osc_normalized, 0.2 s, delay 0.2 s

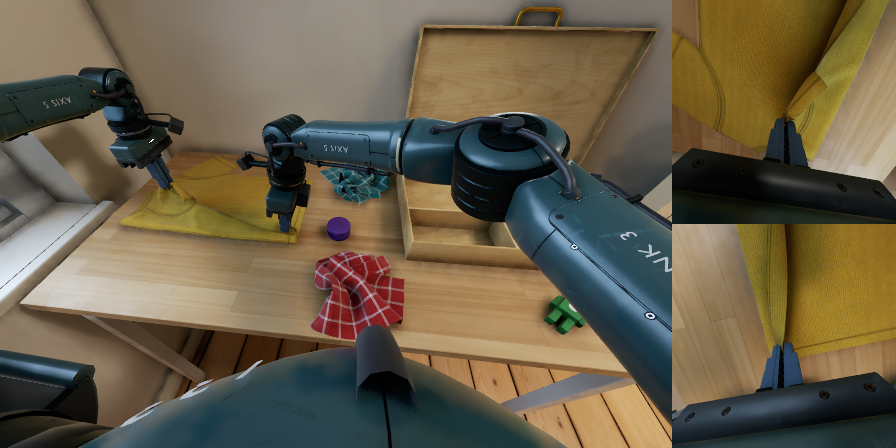R 474 175 775, -1 16 -99, 100 3 0, 3. L 539 486 813, 0 -1 -100, -100 -3 0, 3. Base. Head 8 46. Camera 109 11 1174, 69 10 -72, 14 -99 0

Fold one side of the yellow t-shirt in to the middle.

[0.013, 0.003, -0.024, 0.015, 0.001, 0.000, 1.00, 0.037, 0.004, -0.079, 0.000, 0.000, 0.000, 1.00, 0.000, 0.000, 0.000, 0.000, 0.000]
